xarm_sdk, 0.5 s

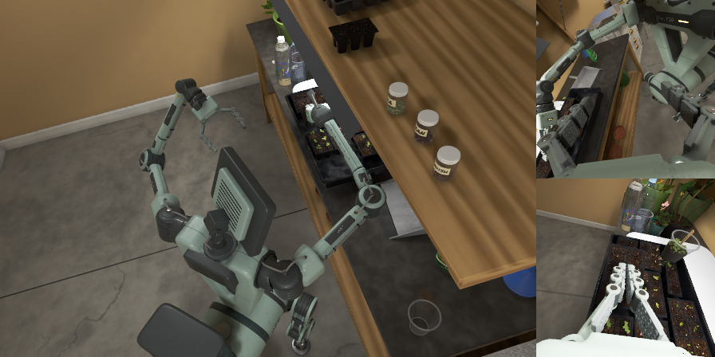R 783 68 198, 62 59 -52, 69 -73 0, 2. L 412 181 320, -24 -81 -53, -87 42 -25, 116. Camera -306 -531 1301, 49 40 -77, 50 -86 -12
right.set_servo_cartesian([782.7, 67.6, 197.6, 179.9, -58.7, 43.3])
right.set_gripper_position(17)
left.set_servo_cartesian([412.3, 181.1, 320.3, -154.7, -53.7, -136.8])
left.set_gripper_position(850)

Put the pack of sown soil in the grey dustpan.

right.set_servo_cartesian([759.6, 52.7, 217.4, 180.0, -61.8, 28.4])
right.set_gripper_position(0)
left.set_servo_cartesian([412.1, 181.2, 320.4, -154.7, -53.7, -136.8])
